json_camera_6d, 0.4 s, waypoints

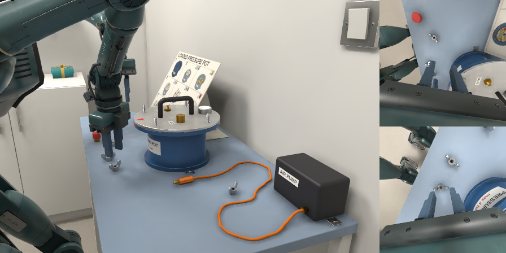R -207 60 866, -1 89 46, 44 -40 80, 32. L -216 -86 988, 5 97 22, 99 -7 10, 34. Base. Camera 402, 0 -95 -32
{"right": {"position": [-0.207, 0.060, 0.866], "rotation": [-0.900, -0.209, 0.382, 0.435, -0.405, 0.804], "gripper": 0.032}, "left": {"position": [-0.216, -0.086, 0.988], "rotation": [-0.110, -0.211, 0.971, 0.993, -0.071, 0.097], "gripper": 0.034}, "base": [0.000, 0.000, 0.000]}

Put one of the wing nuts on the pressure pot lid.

{"right": {"position": [-0.206, 0.060, 0.865], "rotation": [-0.984, 0.045, -0.175, -0.179, -0.369, 0.912], "gripper": 0.032}, "left": {"position": [-0.250, -0.012, 1.028], "rotation": [-0.586, -0.111, 0.803, 0.804, -0.201, 0.559], "gripper": 0.034}, "base": [0.000, 0.000, 0.000]}
